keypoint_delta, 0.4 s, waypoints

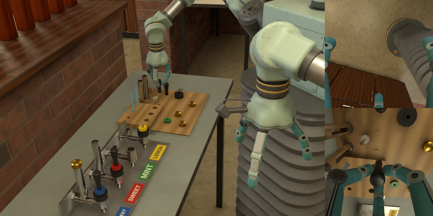R -61 733 1453, 0 100 0, 73 0 -68, 18, tips 0 -18 146, 13 8 146, -15 8 146. L 179 495 622, 0 100 0, -50 0 87, 142, tips 0 82 147, 71 -41 147, -71 -41 147. Base. Camera 849, -3 51 86, 100 6 0

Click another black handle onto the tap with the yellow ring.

R478469390511500488488499509t500503498i496497499m503498498 L499500500 B500500500
